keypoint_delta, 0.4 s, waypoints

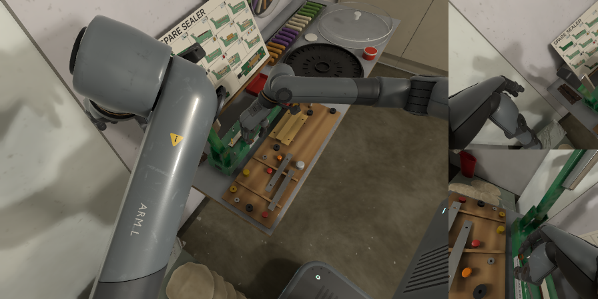R 52 731 537, 8 100 3, -92 8 -38, 16, tips 17 24 123, 25 68 125, 6 44 75, -13 40 67. L -172 348 280, 0 100 0, 74 0 -67, 96, tips 17 13 122, 29 -106 123, 6 -107 125, -18 -107 121. Base. Camera 1660, -6 83 56, 100 7 0

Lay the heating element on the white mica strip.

R510500526504500502495501499t500500500i500501500m500500500r500500500 L500500500 B500500500
